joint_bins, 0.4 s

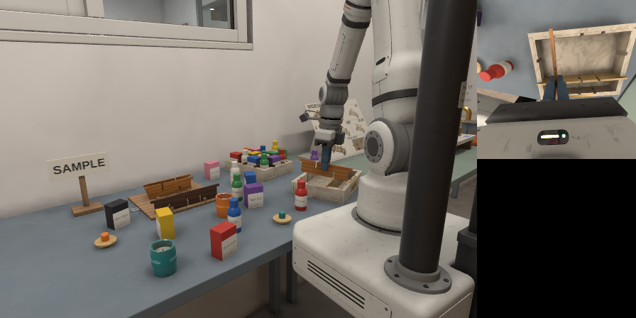R joints 23 9 141 7 28 -54, 364 -116 96, 6 3 -100, 43 -90 0, 4. Torso joints 521. Base. Camera -289 583 368, 83 -49 -25, -51 -86 -3

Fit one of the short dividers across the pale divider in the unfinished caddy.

126 134 128 129 122 129 0 128 128 128 128
